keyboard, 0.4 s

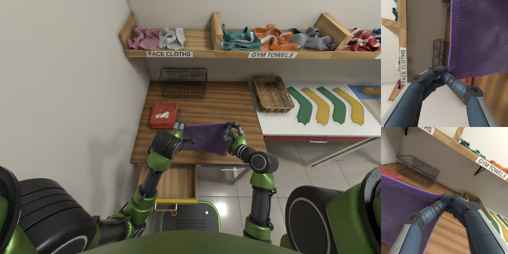R 193 575 376, 0 23 97, 84 -53 13, 0, tips 0 -4 145, 12 1 146, -12 5 147. L -41 574 375, 16 41 90, -1 91 -41, 0, tips 0 1 144, 12 -5 148, -12 -4 145. Base. Head 0 57. Camera 1639, 0 84 54, 100 0 0

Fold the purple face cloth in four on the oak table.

R> d1 r1 w1 i3 q3 l7 L> r1 s2
